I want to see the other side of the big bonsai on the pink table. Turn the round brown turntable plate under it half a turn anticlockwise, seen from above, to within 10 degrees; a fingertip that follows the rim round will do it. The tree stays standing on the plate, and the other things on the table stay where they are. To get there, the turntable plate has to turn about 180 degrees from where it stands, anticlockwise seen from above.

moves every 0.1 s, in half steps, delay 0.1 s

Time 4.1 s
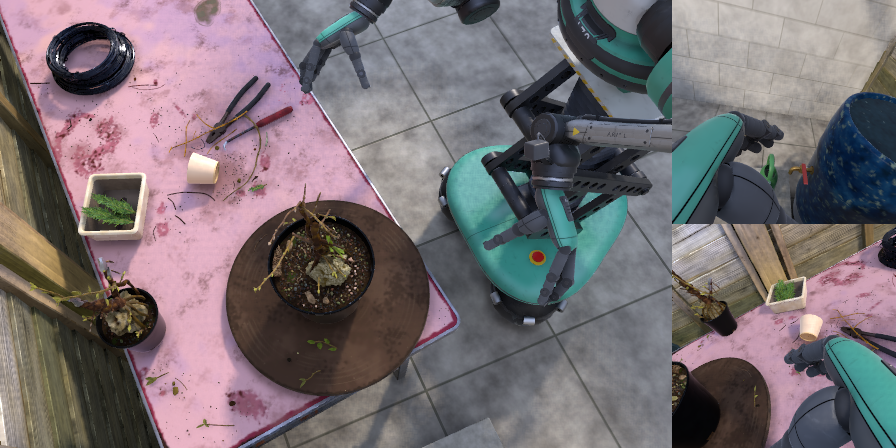C564 R485723435501556417402516509096t515488623i521606624m504606625r487607622l472604602e562747513 L556717336441566453438500579096t515512623i521394624m504394625r487393622l472396602e622637342

hold
Lt507496501i500497499m500499500
Lt537474501i501491496m500491499r500496499
Lt558443487i503475486m500478495r499487495l497496497
Lt551418467i505469479m500461482r497472485l494491493
Lt512411453i505470475m500464479r496469480l490484486
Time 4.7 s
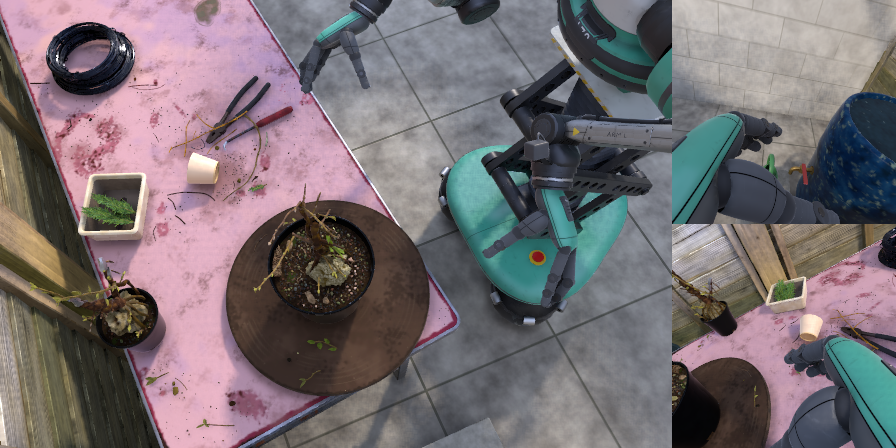C564 R485723435501556417402516509096t515488623i521606624m504606625r487607622l472604602e562747513 L556717336441566453438500579083t563477620i523379617m504378623r487385619l471395602e622637342

Lt487437463i503483483m500480487r496478484l491484485
Lt479467480i501496496m501493493r498491492l494492492
Lt488490495i499502502m500501500l497497497
Lt495505505i493525519m500526515r500512509l499501500
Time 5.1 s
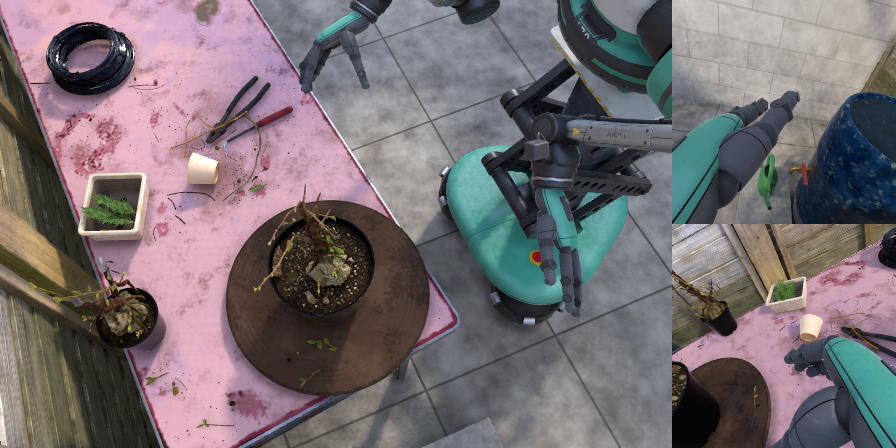C564 R485723435501556417402516509096t515488623i521606624m504606625r487607622l472604602e562747513 L556716336441566453438500579030t561400577i526359601m504350605r483358601l462382591e622637342

Lt492521512i490559528m499572516r502555520l502523512
Lt483535511i492580521m501598482r506592495l510563506
Lt471544501i497565507m502577455r507584461l515576477
Lt472537494i500535498m502536455r504547448l513554458
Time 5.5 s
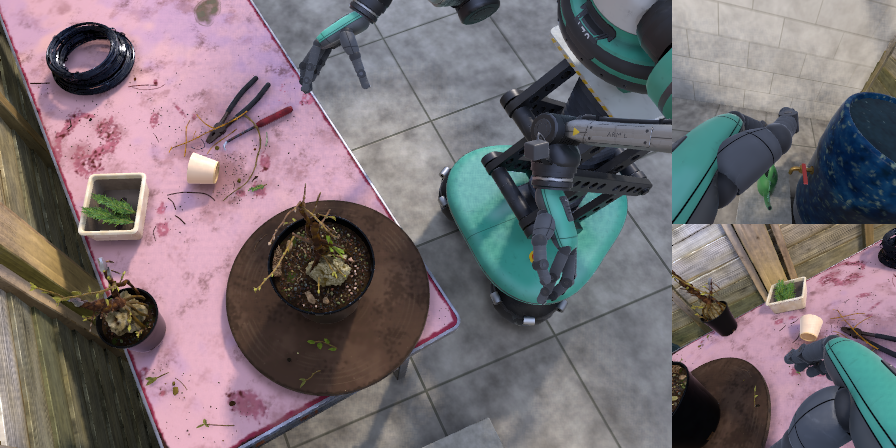C564 R485723435501556417402516509096t515488623i521606624m504606625r487607622l472604602e562747513 L556717336441566453438500579000t547424589i516426629m505439610r488433613l468426605e622637342

Ll508518463
Li500504499m501501494l503501483
Lt495503496m500500498r500501496l501499494
L500500500505496504500t499502498i501504499r500500498
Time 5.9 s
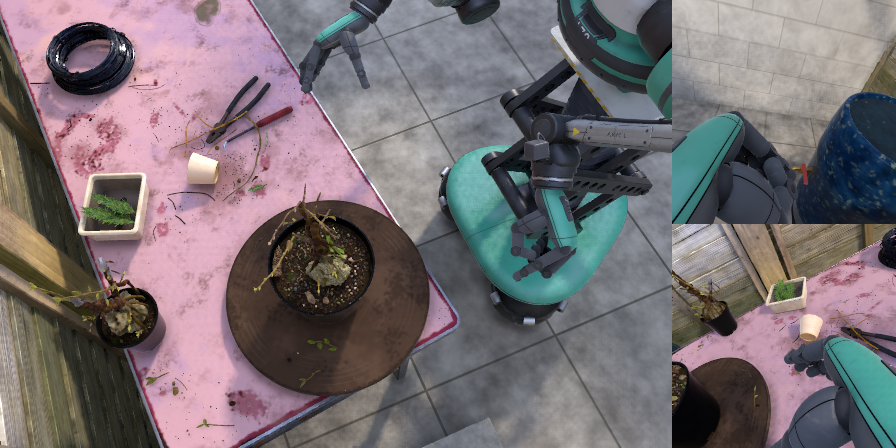C564 R485723435501556417402516509096t515488623i521606624m504606625r487607622l472604602e562747513 L556717336441566453438500579000t523454582i517448626m506456575r490460568l478462561e622637342

L500500500511488508500t499501499m500500499
L500498500522476516500t499501499i500502499
L500498500530464523500
L500500500536454531500
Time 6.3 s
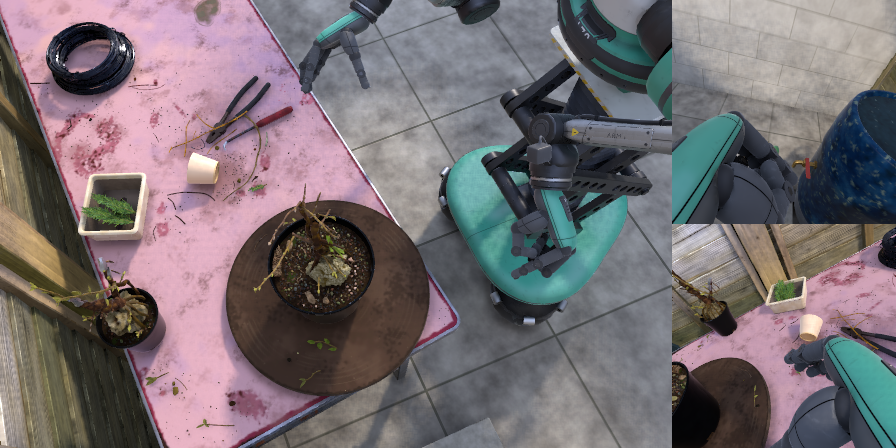C564 R485723435501556417402516509096t515488623i521606624m504606625r487607622l472604602e562747513 L556716336441566453430487570000t522456581i517452624m506456574r490460566l478461560e625639339

L500500500542446534500i500501500
L500500500546440537500i500502500
L499498498546438537500i500501500
L499498498544438538500i500499500
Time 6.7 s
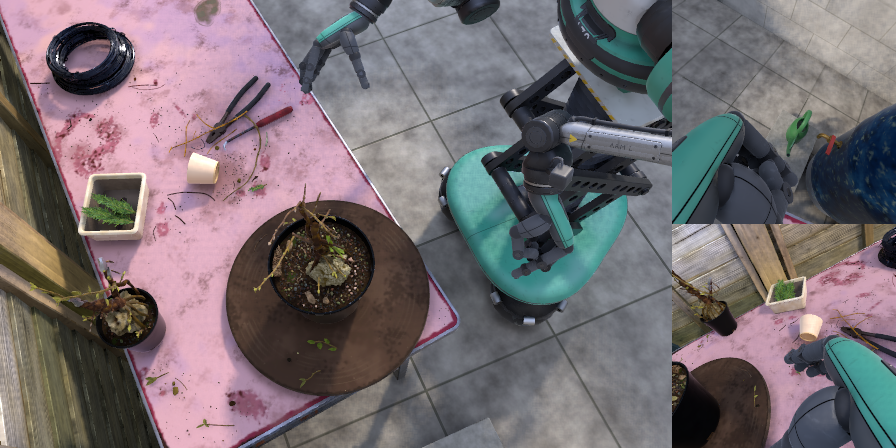C564 R485723435501556417402516509096t515488623i521606624m504606625r487607622l472604602e562747513 L556717336443566450418452530000t521456580i517453624m506456574r490460566l478461560e631646335

L498498496542440539500
L500500496542440539500
L501500493542438539500i500498501
L500500491543438541500i500498501
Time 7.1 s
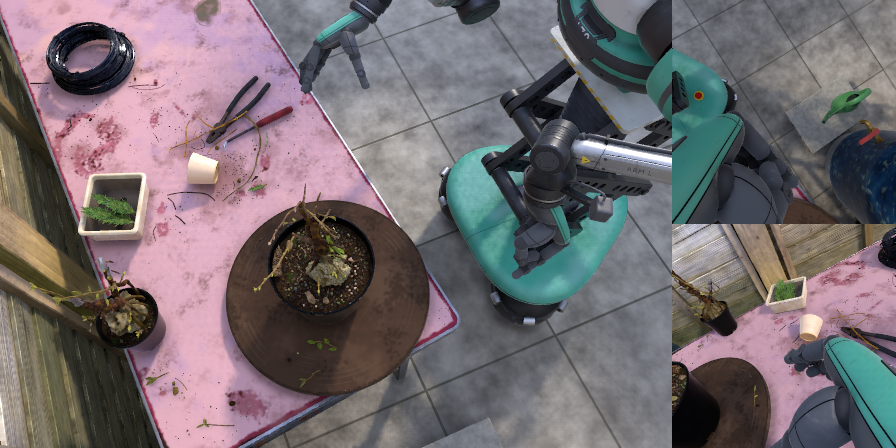C564 R485723435501556417402516509096t515488623i521606624m504606625r487607622l472604602e562747513 L556717335447566447433429478000t521456580i518454624m506456574r490460566l478461560e640655330

L501502488542440542500
L500502487542440542500
L499502485543440541500
L497504481544442542500
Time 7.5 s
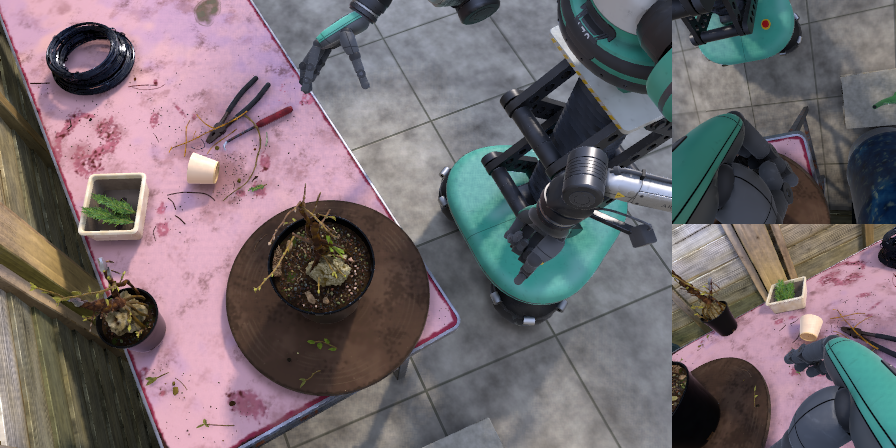C564 R485723435501556417402516509096t515488623i521606624m504606625r487607622l472604602e562747513 L556717332451568445474429434000t521456580i518452624m506456574r490460566l478461560e652673327

L494508476544442542500
L490510471546444542500e540618522
L486514469550444540500
L480522465551446539500
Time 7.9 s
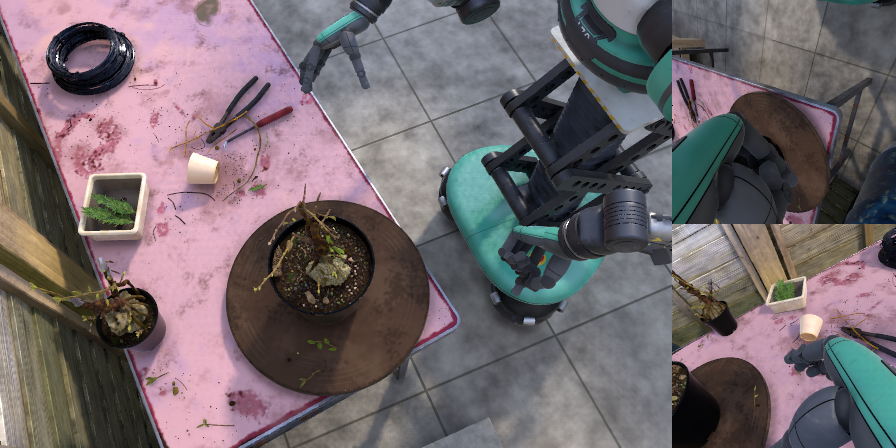C564 R485723435501556417402516509096t515488623i521606624m504606625r487607622l472604602e562747513 L555719327452571449524455414000t521456580i518452624m506456574r490460566l478461560e661697331

L469530462552446536500
L456538458555446533500
L442548458558446529500
L430558460556450525500
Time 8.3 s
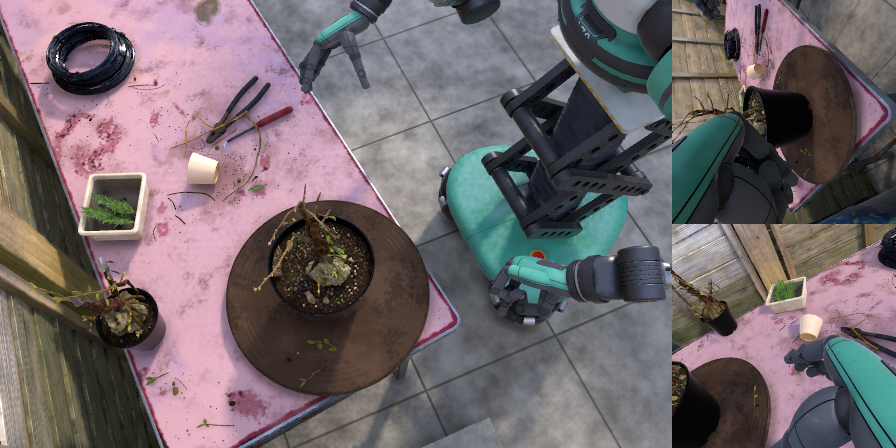C564 R485723435501557418402516509096t515488623i521606624m504606625r487607622l472604602e562747513 L548726320452578460563499423000t521456580i518452625m506456574r490460566l478461560e662709336

L420562462551452521500
L416564467546456515500
L413564471541458510500
L409564477539462507500
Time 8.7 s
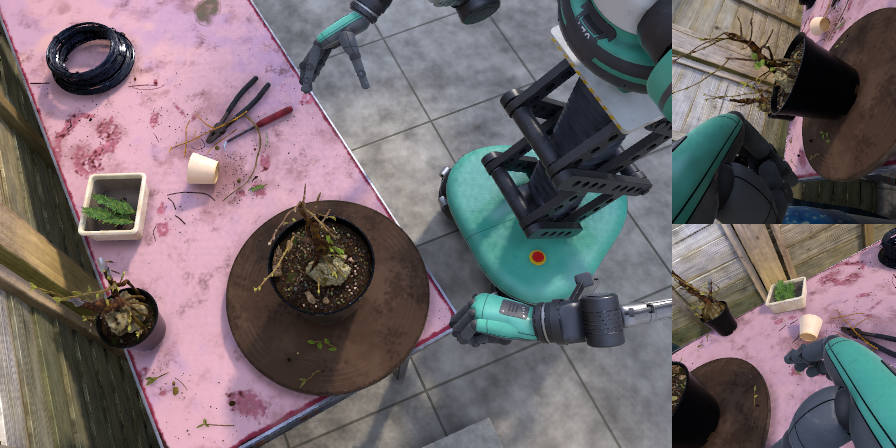C564 R485723435501557418402516510096t515488623i521606624m504606625r487607622l472604602e562747513 L532739312453584474583531453000t521456580i518452625m506456574r490460566l478461560e651714334

L408564482536464504500
L405562486532466501500
L404560489530466501500
L410552492526468498500
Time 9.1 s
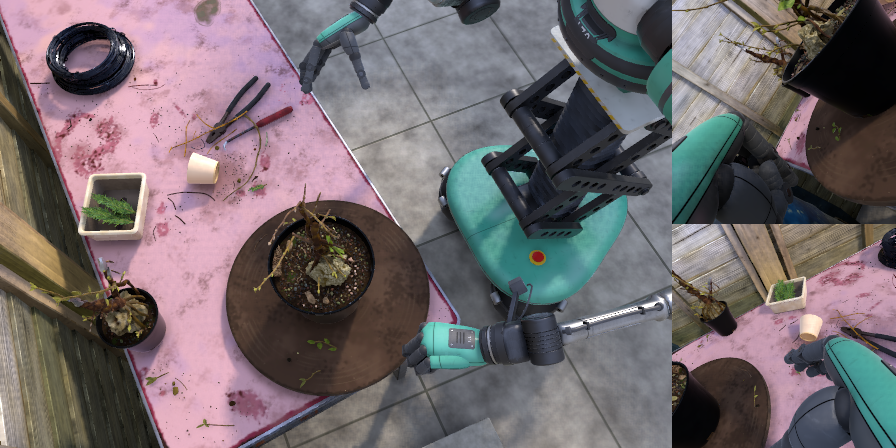C564 R485723434501557418402516510096t515488623i521606624m504606625r487607622l472604602e562747513 L513752309457589485590541485000t521456580i518452625m506456574r490460566l478461560e631725339

L421544495523470497500
L436534497516476496500
L449528497512482496500
L464518496508486498500
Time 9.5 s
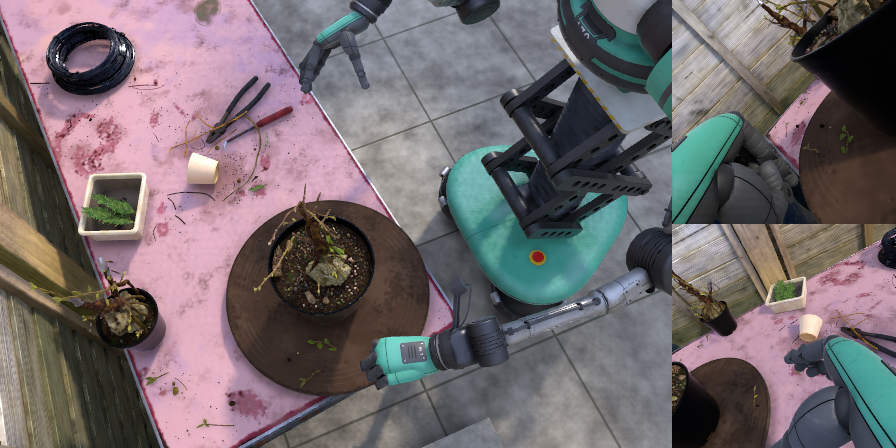C564 R484723435501557418402516510096t515488623i521606624m504606625r487607622l472604602e562747513 L497761309460591492591540508000t521456580i518452625m506456574r490460566l478461560e615727344

L478510496506490499500
L490504498
hold
hold
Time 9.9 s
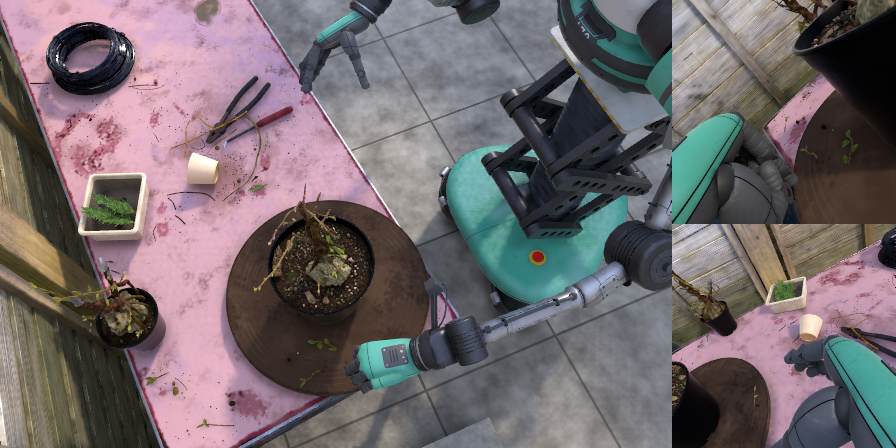C564 R485723435501557418402516509096t515488623i521606624m504606625r487607622l472604602e562747513 L493764308461592494591539515000t521456580i518452625m506456574r490460566l478461560e611727346

hold
L499500498
L499504498
L500516496
L504528494500498500500
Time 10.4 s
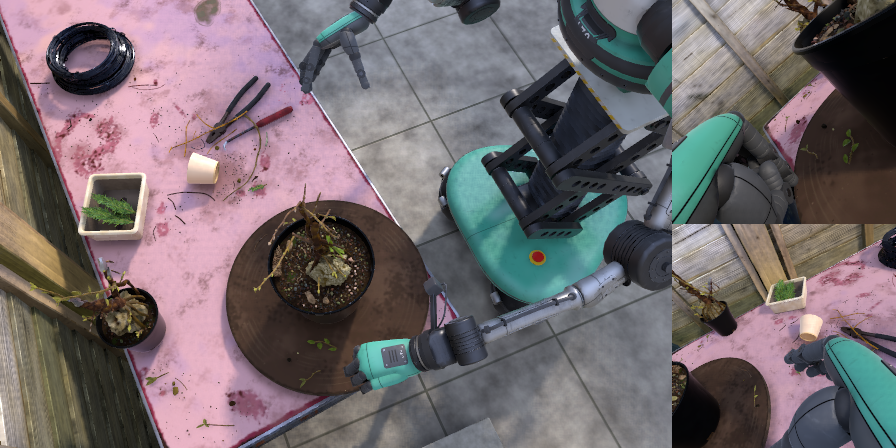C564 R485723435501556417402516509096t515488623i521606624m504606625r487607622l472604602e562747513 L493764308461592494591539515000t521456580i518452625m506456574r490460566l478461560e611727346

L503540492
L501544493
L500538496
L501530497499498498500
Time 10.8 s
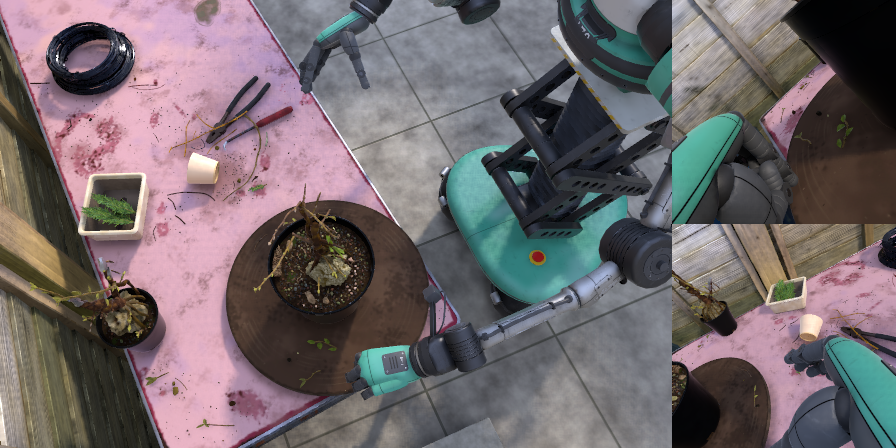C564 R485723435501557418402516509096t515488623i521606624m504606625r487607622l472604602e562747513 L493772306462592494591539516000t521456580i518452625m506456574r490460566l478461560e609729348

L502520499
L502514499
L502510499
Li499500500
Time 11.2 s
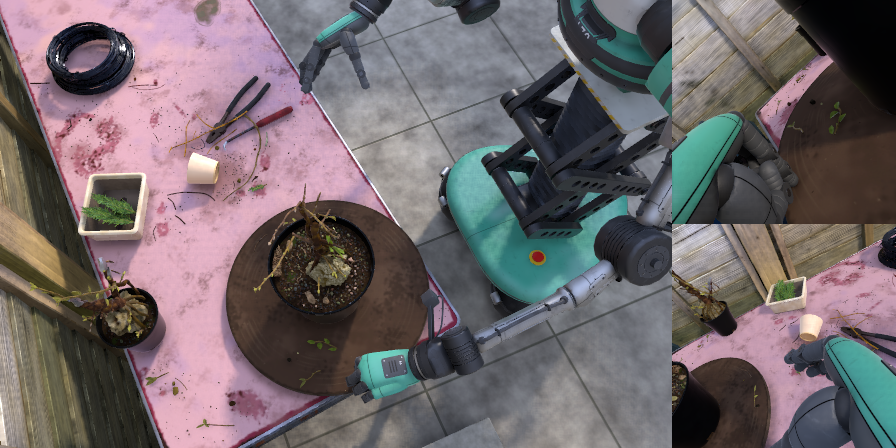C564 R485723435501556417402516509096t515488623i521606624m504606625r487607622l472604602e562747513 L493776306462592493591539516000t521456580i518452625m506456574r490460566l478461560e608729349

L501508502500500500500
hold
L502508499
hold
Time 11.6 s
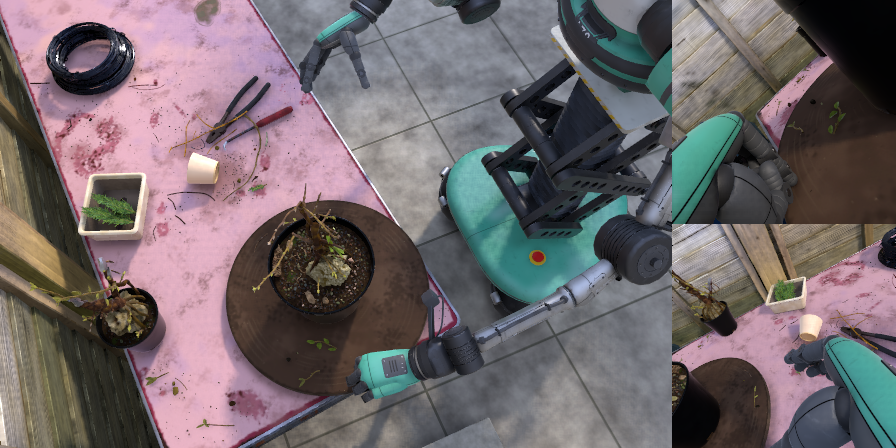C564 R485723435501556417402516509096t515488623i521606624m504606625r487607622l472604602e562747513 L493776306461592493590539516000t521456580i517451625m506456574r490460566l478461560e608729349

hold
L503508501
L507506501
L515506503501500497500i500502499
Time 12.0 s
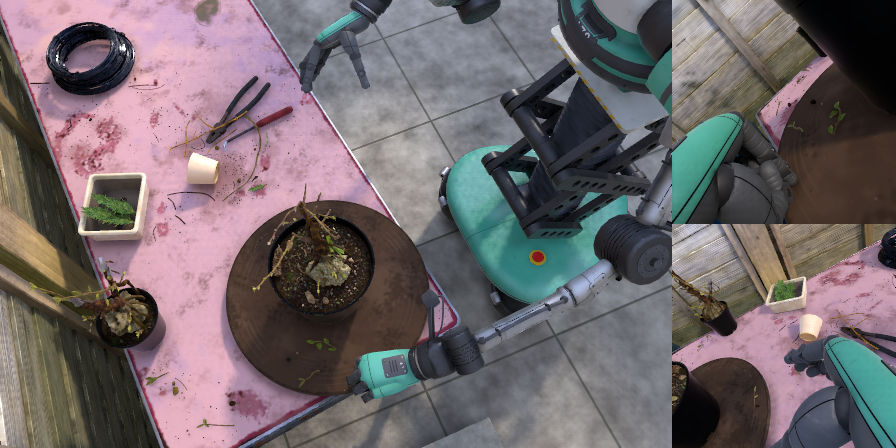C564 R485723435501556417402516509096t515488623i521606624m504606625r487607622l472604602e562747513 L493776306461592493590539516000t521456580i517451625m506456574r490460566l478461560e609729349

L528506510
L542506517500500496500
L557506527502500495500i500503499
L567506538502500495500i501505499
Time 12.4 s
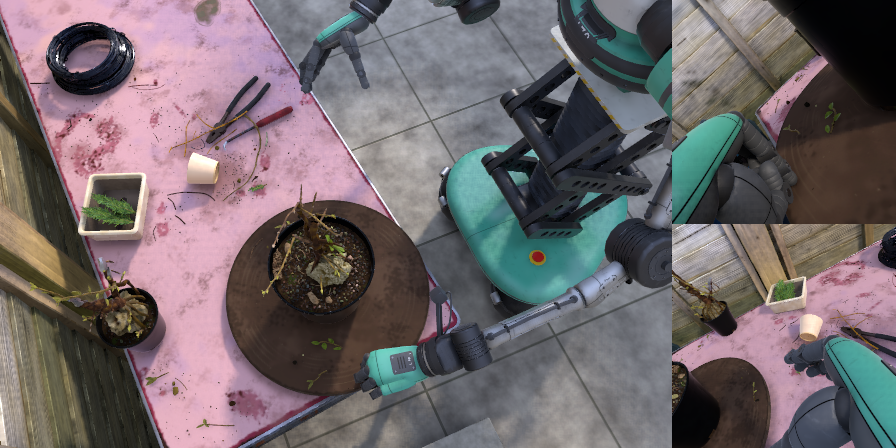C564 R485723435501556417402516509096t515488623i521606624m504606625r487607622l472604602e562747513 L500776309463592493591538517000t521456580i517451625m506456574r490460566l478461560e618732347

L574506552502500495500
L574504565502500495500i500503499
L570504574501502493500
L562506581501502493500
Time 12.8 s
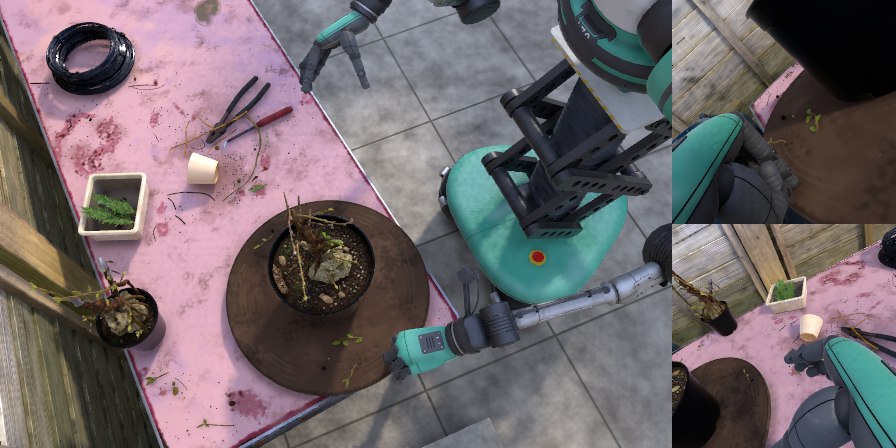C564 R485723435501556417402516509096t515488623i521606624m504606625r487607622l472604602e562747513 L514776320465593493592536517000t521456580i518454624m506456574r490460566l478461560e636735348

L549506587502502495500
L539506594502502495500i500501500
L530506597502504495500
L520506600502506495500
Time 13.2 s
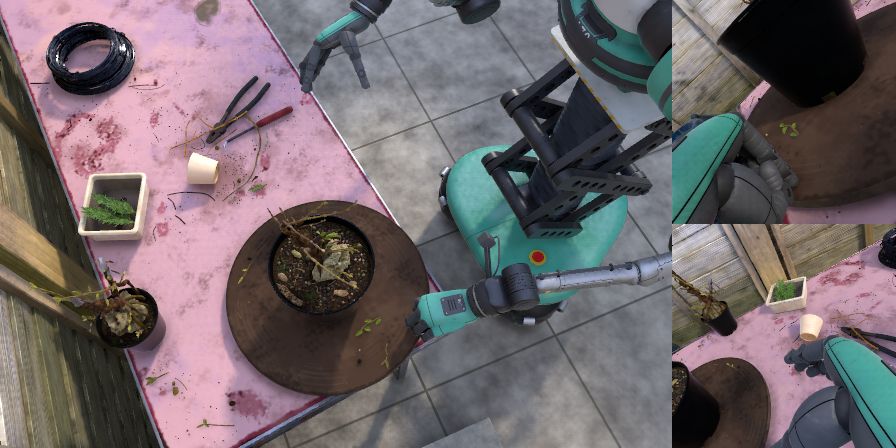C564 R485723435501556417402516509096t515488623i521606624m504606625r487607622l472604602e562747513 L523776338467594494593533516000t521456580i517453624m506456574r490460566l478461560e646740355

L506506600502508495500
L494506602503508496500i500501500
L482506601501508497500
L473506597499510498500
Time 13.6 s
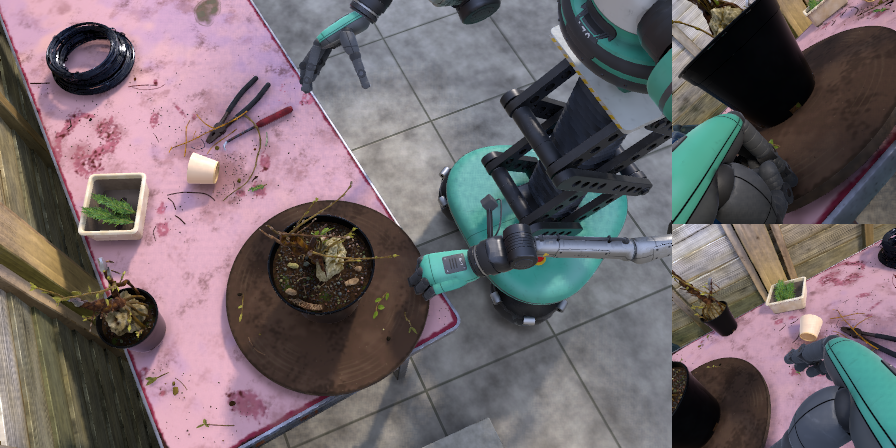C564 R485723435501556417402516509096t515488623i521606624m504606625r487607622l472604602e562747513 L523776358468595496594532511000t521456580i517453624m506456574r490460566l478461560e645745363

L463506593500510500500
L453504587502508499500i500499500
L442504584500506500500
L434504577501504502500
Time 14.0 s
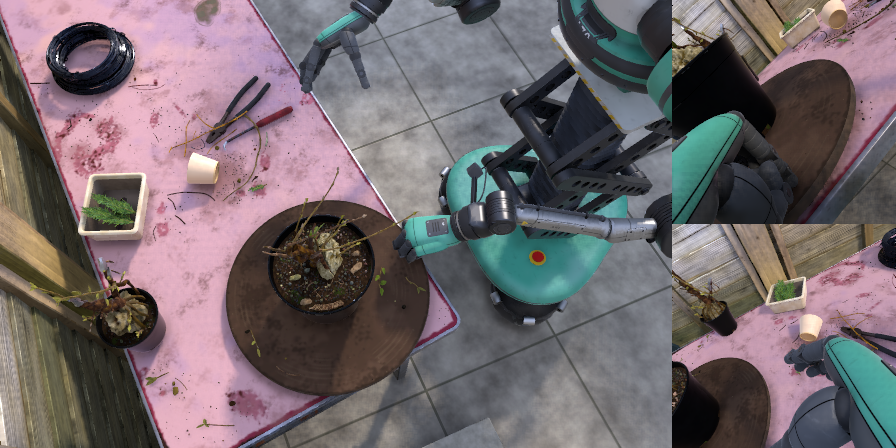C564 R485723435501557418402516510096t515488623i521606624m504606625r487607622l472604602e562747513 L515776377469595498595532506000t521456580i517454624m506456574r490460566l478461560e635750371

L425504568
L417504558500500504500i500499500
L413504549500496504500
L407504539500492504500
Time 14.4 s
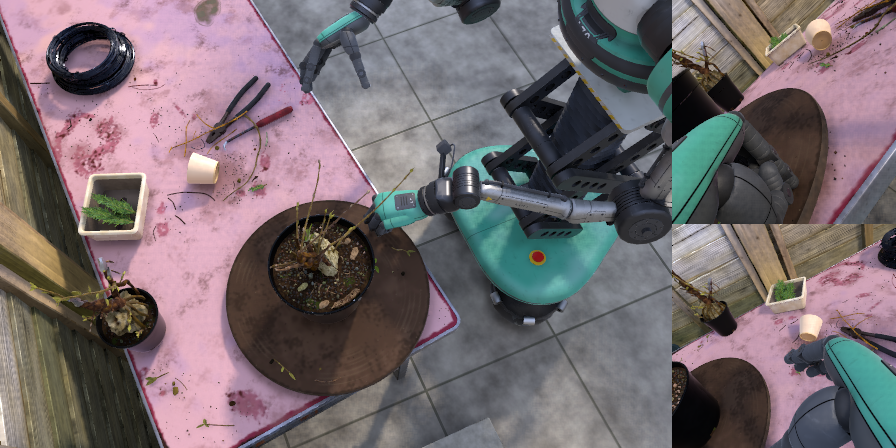C564 R485723435501557418402516510096t515488623i521606624m504606625r487607622l472604602e562747513 L499776390466594498594534505000t521457580i518455623m506456574r490460566l478461560e619751381

L404504527500490504500i499496501
L403504516498490505500i499495502
L411504505497492504500
L419504496499492503500i499496501
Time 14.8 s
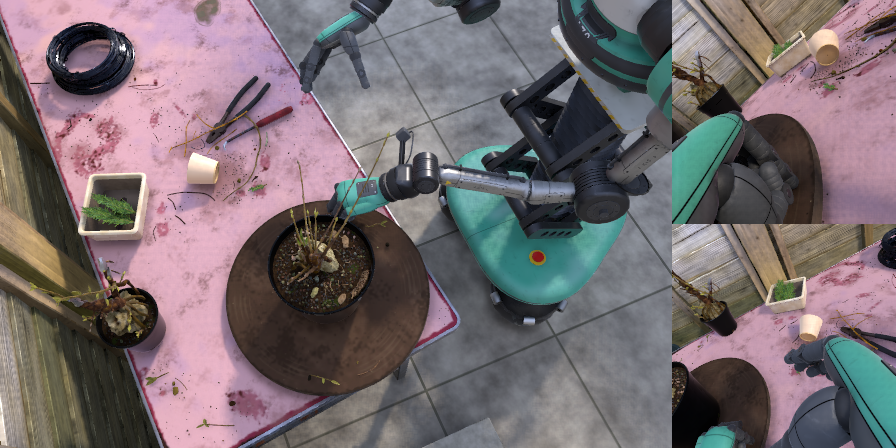C564 R485723435501557418402516510096t515488623i521606624m504606625r487607622l472604602e562747513 L479776395464593496593536510000t521456580i517453624m506456574r490460566l478461560e601746389

L435504491499494503500i499498501
L447504489500496504500
L464504491
L478504491
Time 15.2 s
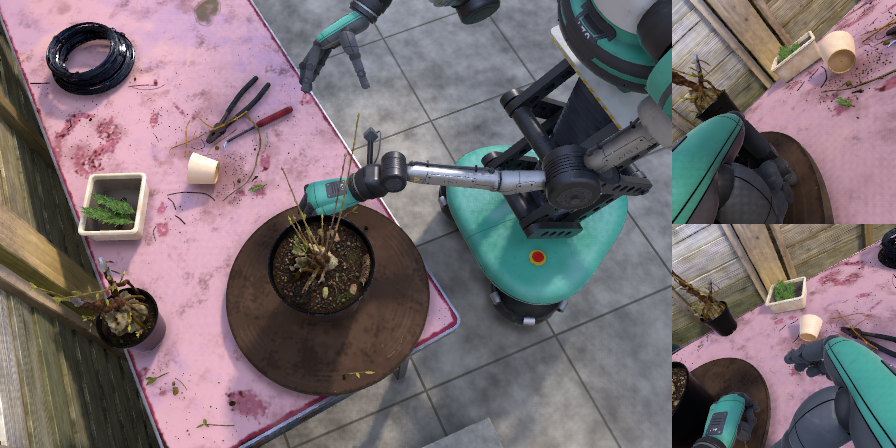C564 R485723435501557418402516510096t515488623i521606624m504606625r487607622l472604602e562747513 L466776393462592495591538513000t521456580i517449625m506456574r490460566l478461560e591740391

L490504494500498500500i499500500
L496504497
Li500501500
Li500503499
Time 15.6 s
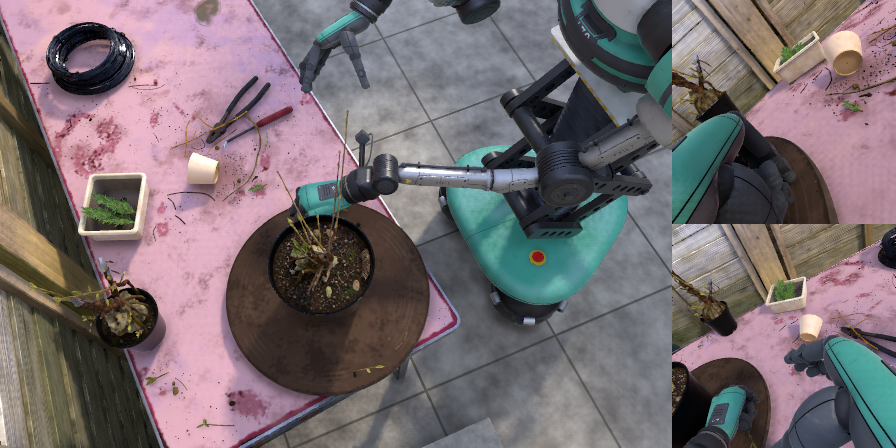C564 R485723435501556417402516509096t515488623i521606624m504606625r487607622l472604602e562747513 L464776392462592494591539514000t521456580i516447626m506456574r490460566l478461560e590739392

Li500504499
hold
Li500503499
Li501505498
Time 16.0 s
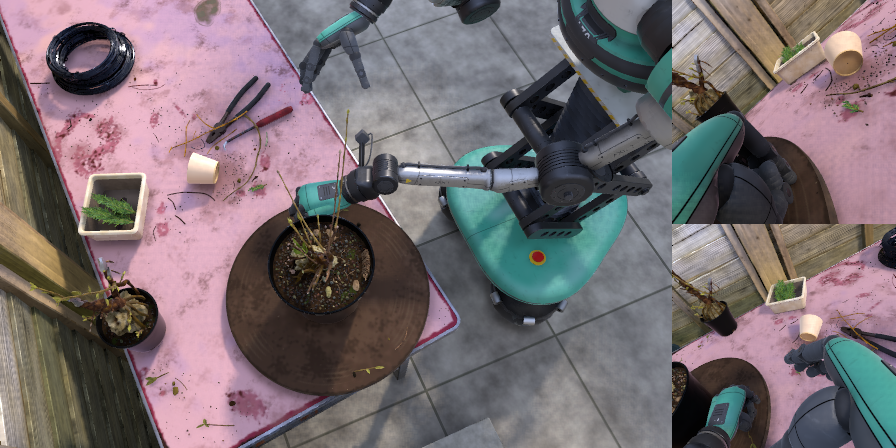C564 R485723435501556417402516509096t515488623i521606624m504606625r487607622l472604602e562747513 L464776392462592494591539514000t521456580i517449625m506456574r490460566l478461560e590739392

hold
Li500504498
Li500501500
Li499499501
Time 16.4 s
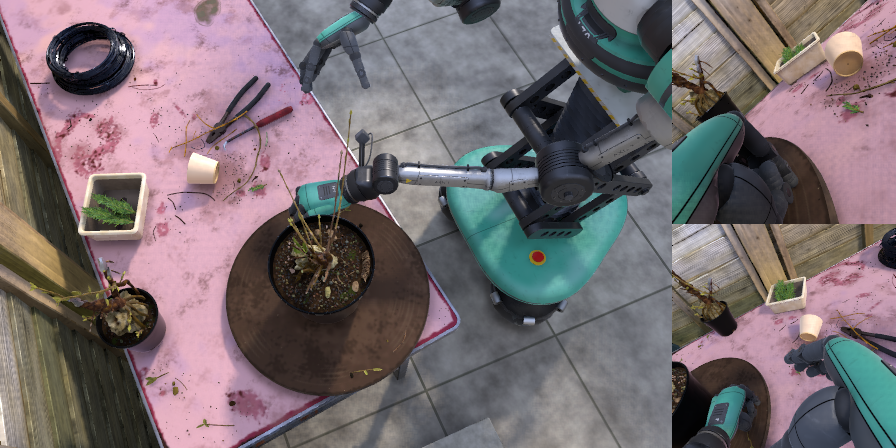C564 R485723435501556417402516509096t515488623i521606624m504606625r487607622l472604602e562747513 L464776392461592494591539514000t521456580i517453624m506456574r490460566l478461560e590739392

Li500500501
Li500502499
Li500503499
Li501504499
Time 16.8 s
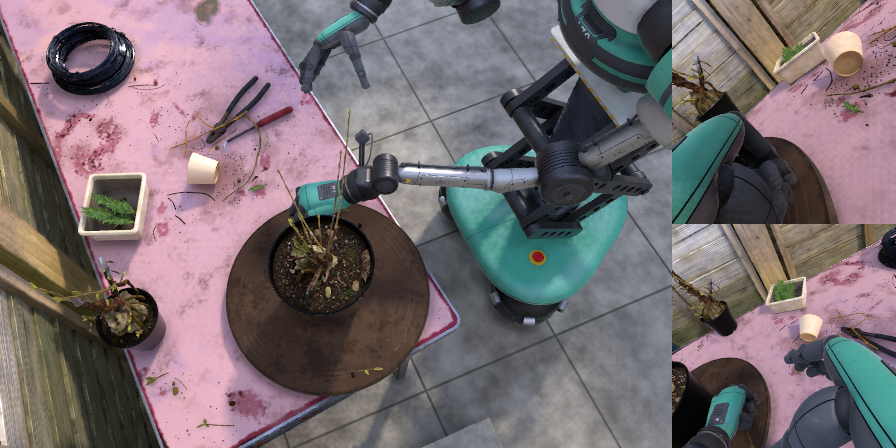C564 R485723435501556417402516509096t515488623i521606624m504606625r487607622l472604602e562747513 L464776392461592494591539514000t521456580i517453624m506456574r490460566l478461560e590739392

Li501504499
Li500502499
Li500501500
Li500501500
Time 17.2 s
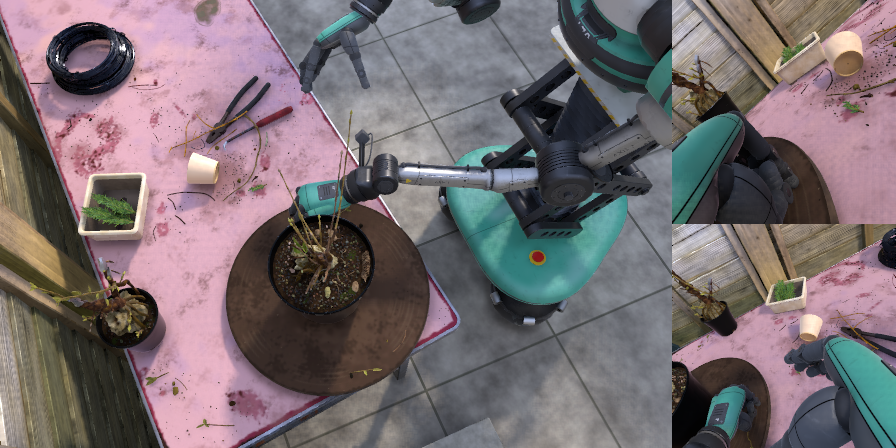C564 R485723435501556417402516509096t515488623i521606624m504606625r487607622l472604602e562747513 L464776392462592494591539514000t521456580i518455623m506456574r490460566l478461560e590739392

L500498500500500500500
L502488499i499499500e502500490
L506472499499498503500i499499500e506502477
L519450502i500499500e517506462
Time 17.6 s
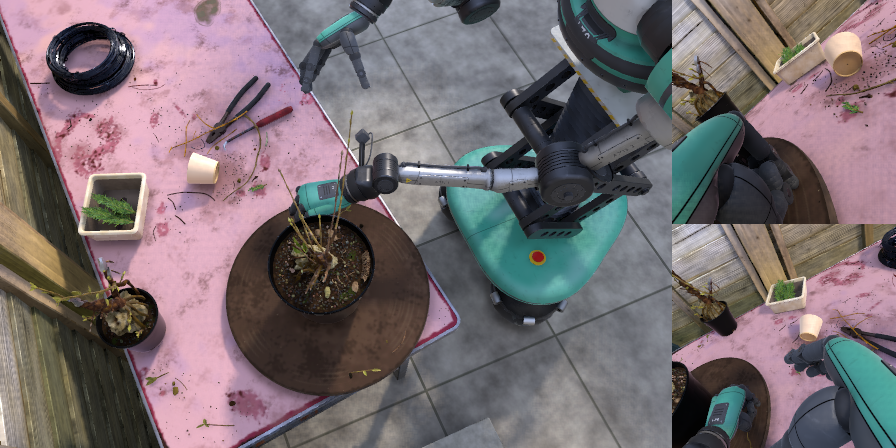C564 R484723435501556417402516509096t515488623i521606624m504606625r487607622l472604602e562747513 L464775392462592494591539514000t521456580i518455623m506456574r490460566l478461560e590739390

L536438509498500505500i500498501e528510450
L558440517498502505500i500498501e542514438
L578450525498500505500e556516433
L593466529500500504500i499498501e566522448
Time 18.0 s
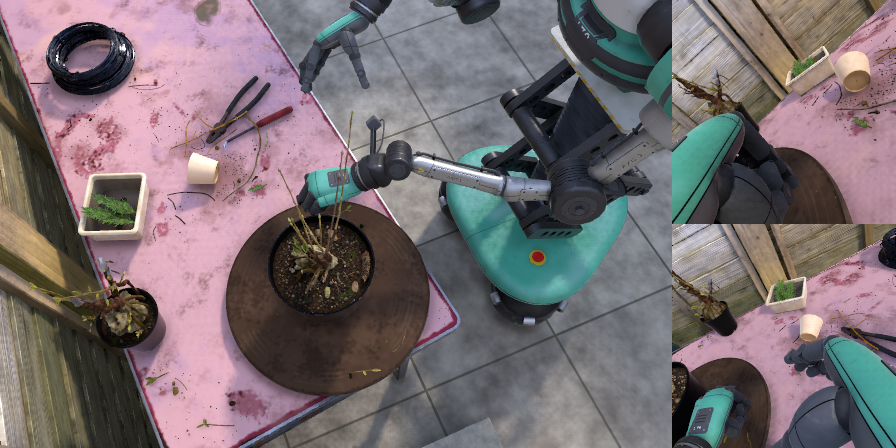C564 R485723435501556417402516509096t515488623i521606624m504606625r487607622l472604602e562747513 L473763395458590493589543513000t521456580i518454624m506456574r490460566l478461560e598742378

L596476529500500504500
L588486527499500503500
L574492522
L556494516498500501500
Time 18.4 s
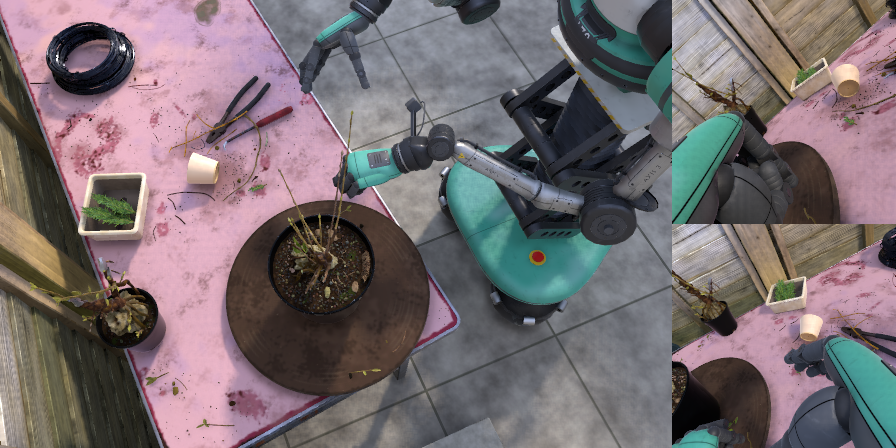C564 R485723435501556417402516509096t515488623i521606624m504606625r487607622l472604602e562747513 L491758401455589492588546513000t521456580i517454624m506456574r490460566l478461560e612747375

L537496510
L519498506
L507500501
hold
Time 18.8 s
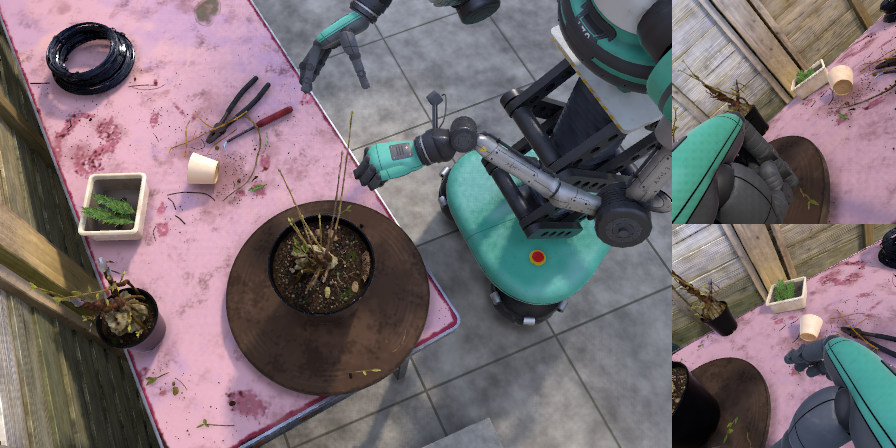C564 R485723435501556417402516509096t515488623i521606624m504606625r487607622l472604602e562747513 L498758403454589491588547513000t521456580i517454624m506456574r490460566l478461560e616748375

hold
Li500498501
Lt500499507i499490503m500500504r500500501
Lt498507528i499476505m499497520r500502513l500502505
Lt496530542i501457503m498477542r499493537l500499526
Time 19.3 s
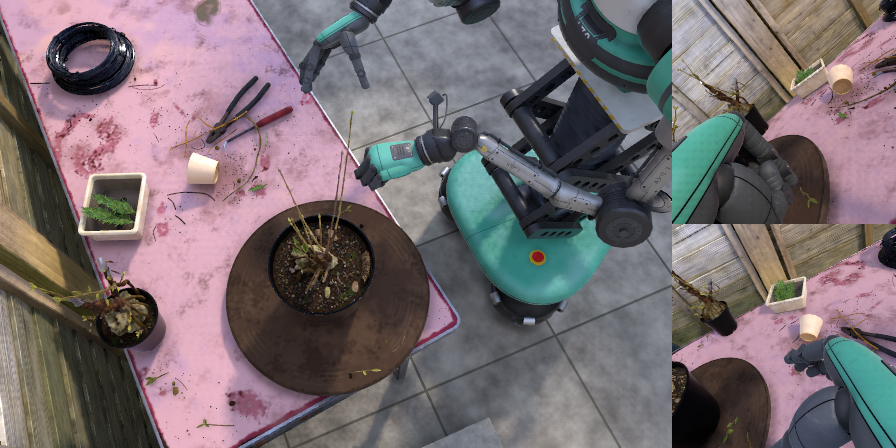C564 R485723435501556417402516509096t515488623i521606624m504606625r487607622l472604602e562747513 L498758403455589491588546513000t521456584i517448626m506457577r490460567l478461560e616748374

Lt495554534i503452497m498445545r497456553l497475546
Lt496549517i505465496m499447530r497439542l493440539
Lt498529502i503482496m500463509r499447518l492440518
Lt499510498m500483500r500476502l498459496
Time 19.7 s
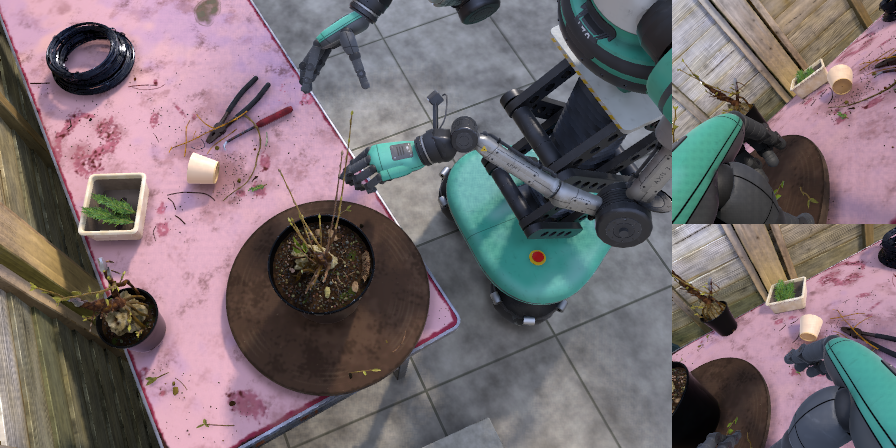C564 R485723435501556417402516509096t515488623i521606624m504606625r487607622l472604602e562747513 L498758403455589491588546513090t516507624i520398625m504406626r487414624l473423611e616748374

Lt500503499m500491499r500487498l501487495
Lr500492499l501494497
Lm500498500l500494497
hold
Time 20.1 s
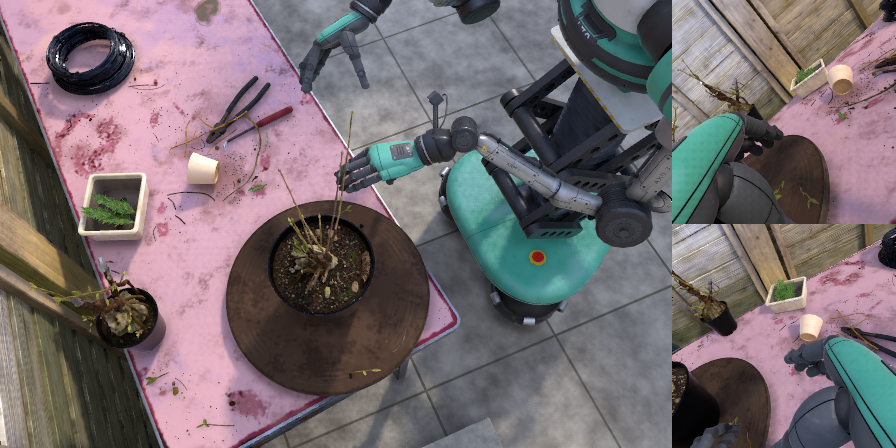C564 R485723435501556417402516509096t515488623i521606624m504606625r487607622l472604602e562747513 L498758403455589491588546513096t515512623i521395624m504394625r488395622l472399604e616748375

hold
Ll500499499
hold
hold
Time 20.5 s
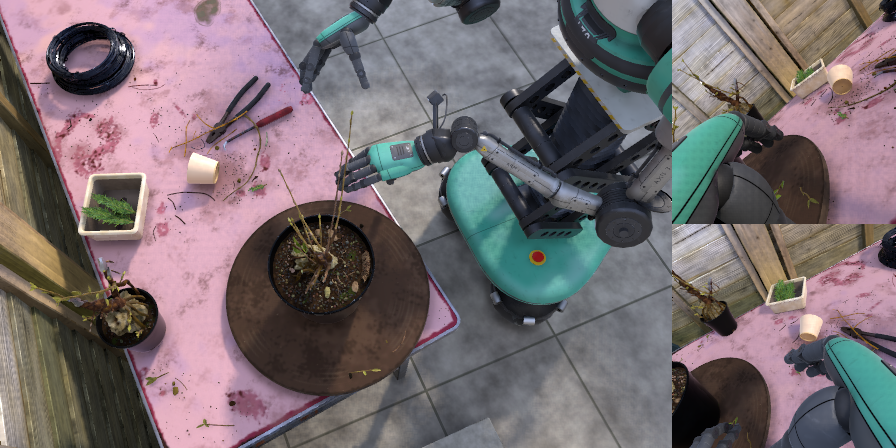C564 R485723435501556417402516509096t515488623i521606624m504606625r487607622l472604602e562747513 L498758403455589491588546513096t515512623i521395624m504394625r488394622l472398603e616748375

hold
hold
hold
hold
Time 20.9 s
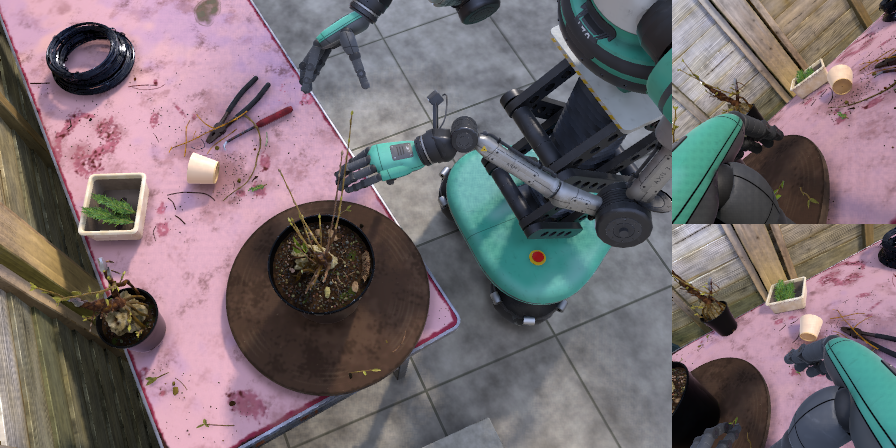C564 R485723435501556417402516509096t515488623i521606624m504606625r487607622l472604602e562747513 L498758403455589491588546513096t515512623i521395624m504394625r488394622l473399604e616748375

hold
hold
hold
hold
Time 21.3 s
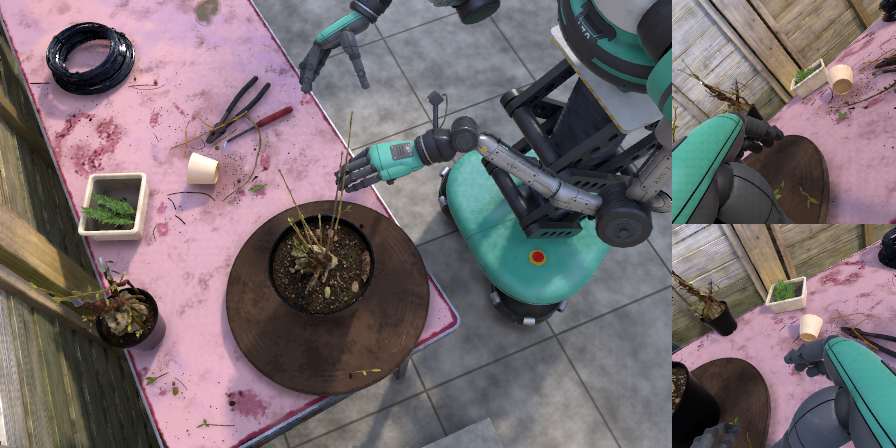C564 R485723435501556417402516509096t515488623i521606624m504606625r487607622l472604602e562747513 L498758403455589491588546513096t515512623i521395624m504394625r488394622l473399604e616748375

done
